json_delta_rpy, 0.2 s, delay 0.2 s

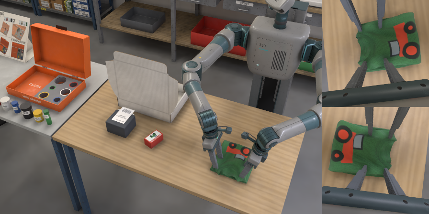R 774 -59 833, 0 26 -97, 100 0 0, 56. L 774 72 832, 0 -27 -96, -100 0 0, 56. Base. Camera 1888 244 2183, -66 -36 -66, -45 89 -3

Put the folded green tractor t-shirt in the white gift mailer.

{"left": {"position": {"x": 0.5, "y": 0.1, "z": -0.1}}}
